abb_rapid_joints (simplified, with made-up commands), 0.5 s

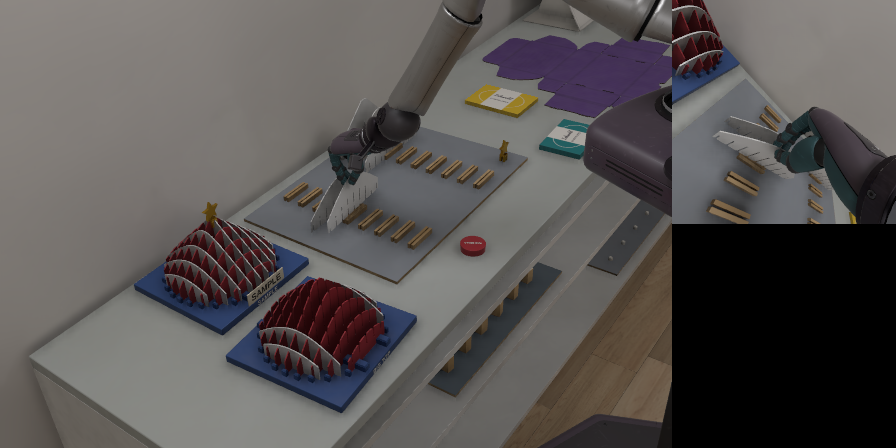R joints -35 70 4 82 53 -28 -52, 597 340 111, 23 -14 -96, 90 40 16, 0, tips 15 39 124, 24 52 126, 7 54 125, -10 40 62, -21 39 56. Torso joints 868. Base. Camera -657 1034 997, 73 -38 -57, -51 -86 -7
MoveAbsJ [-35.1,70.0,4.5,81.6,53.4,-28.0,-51.8], v10, fine, tool0;
g_MoveTo 0.0;
Set_thumb [15.1,39.2,124.2];
Set_index [23.8,52.1,125.8];
Set_middle [6.8,53.7,125.2];
Set_ring [-9.9,39.9,62.2];
Set_little [-21.0,39.0,56.4];
Set_torso [868.0];
Set_base [0.0,0.0,0.0];

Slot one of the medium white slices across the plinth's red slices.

MoveAbsJ [-35.4,68.6,4.2,82.4,54.6,-27.5,-52.7], v20, fine, tool0;
Set_thumb [16.0,44.6,122.5];
Set_index [23.1,49.4,124.9];
Set_middle [6.6,52.2,124.4];
Set_ring [-10.0,41.0,61.4];
Set_little [-20.8,39.6,55.9];
Set_base [-0.1,0.0,0.0];
